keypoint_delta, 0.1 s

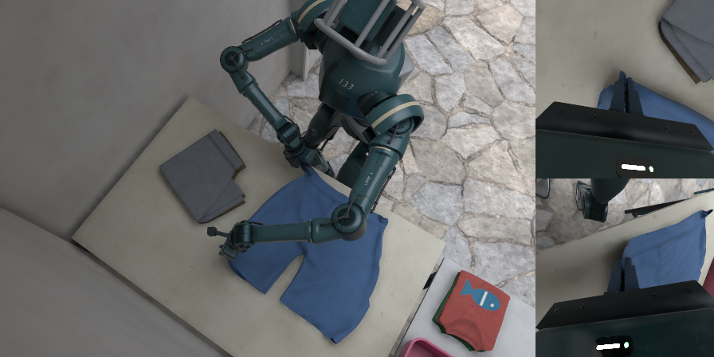R 97 1441 619, 38 87 -31, 73 -49 -48, 3. L -188 1390 334, -37 93 7, 42 10 90, 4. Base. Camera 1498, -4 92 38, 100 4 0

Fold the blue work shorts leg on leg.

R506488497503498498497502502 L521478496486495489489494497 B500500500
